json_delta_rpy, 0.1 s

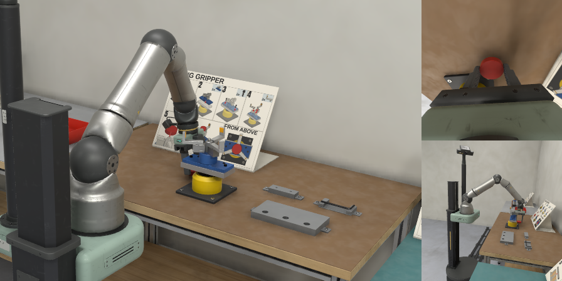R 618 102 883, 1 -17 -98, 100 2 0, 52. Base. Camera -1106 -1050 1691, 80 50 -32, 55 -84 4

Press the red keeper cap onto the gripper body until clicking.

{"arm": {"position": {"x": -0.3, "y": -0.6, "z": 20.7}, "grip": 0.39}}
